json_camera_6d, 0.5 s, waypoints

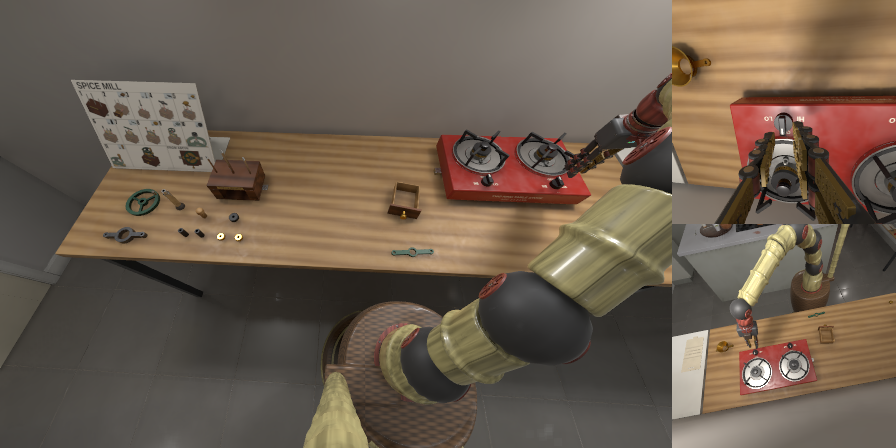R 726 -167 714, 17 34 92, -98 2 17, 24. Base. Camera 736, 0 -47 -88
{"arm": {"position": [0.726, -0.167, 0.714], "rotation": [-0.035, 0.940, -0.340, -0.985, 0.025, 0.171], "gripper": 0.024}, "base": [0.000, 0.000, 0.000]}

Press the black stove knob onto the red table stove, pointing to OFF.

{"arm": {"position": [0.680, -0.148, 0.658], "rotation": [0.009, 0.985, -0.172, -0.950, 0.062, 0.305], "gripper": 0.087}, "base": [0.000, 0.000, 0.000]}
